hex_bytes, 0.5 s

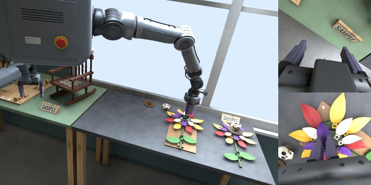R 407 662 1129, 0 100 0, 47 0 -88, 13. L -542 616 1045, 0 100 0, 98 0 17, 94. Base. Camera 739, 6 45 89, 99 -13 0

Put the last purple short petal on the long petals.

8978888788047FC7D3E8B800800800800800800000800800800
